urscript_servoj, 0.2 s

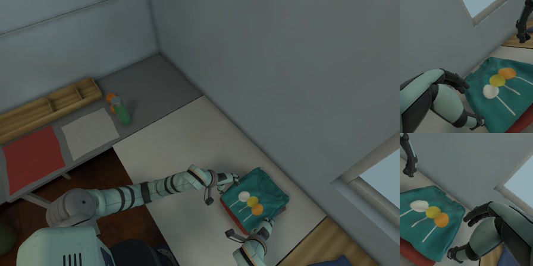R joints 56 40 -39 112 59 -96 91, 562 -83 146, 14 22 -97, 99 5 15, 54, tips 13 6 104, 18 73 105, 4 73 105. L joints 43 13 -13 111 49 -112 69, 563 90 145, 13 -22 -97, -99 5 -15, 55, tips 13 -6 104, 18 -73 105, 4 -73 105. Torso joints 203. Base. Camera 326 -109 980, 28 49 -83, 84 -54 -3
servoj([0.9842, 0.6956, -0.6753, 1.9529, 1.0327, -1.6687, 1.5928]) # right
rq_move(83) # right
set_thumb([0.013, 0.006, 0.104]) # right
set_index([0.018, 0.073, 0.105]) # right
set_middle([0.004, 0.073, 0.105]) # right
servoj([0.7557, 0.2298, -0.2247, 1.9410, 0.8618, -1.9467, 1.1989]) # left
rq_move(82) # left
set_thumb([0.013, -0.006, 0.104]) # left
set_index([0.018, -0.073, 0.105]) # left
set_middle([0.004, -0.073, 0.105]) # left
set_torso([0.203])
set_base([0.000, 0.000, 0.0000])

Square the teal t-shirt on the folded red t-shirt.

servoj([0.9751, 0.7590, -0.6442, 2.0273, 1.0718, -1.7320, 1.6246]) # right
rq_move(0) # right
set_thumb([0.013, -0.010, 0.103]) # right
set_index([0.018, 0.086, 0.105]) # right
set_middle([0.004, 0.089, 0.105]) # right
servoj([0.7540, 0.2415, -0.1971, 2.0087, 0.8895, -2.0305, 1.2195]) # left
rq_move(0) # left
set_thumb([0.013, 0.010, 0.103]) # left
set_index([0.018, -0.086, 0.105]) # left
set_middle([0.004, -0.089, 0.105]) # left
